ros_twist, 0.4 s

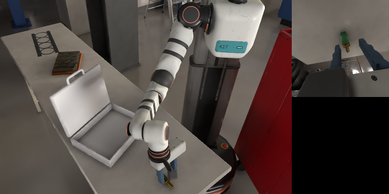R 534 -231 776, 13 13 -98, -72 69 0, 50. Camera 974 -243 1505, -76 -8 -64, -11 99 0

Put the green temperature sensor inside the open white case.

twist: {linear: {x: 0.005, y: 0.005, z: -0.040}, angular: {x: 0.00, y: 0.00, z: 0.00}}
gripper: {position: 0.050}
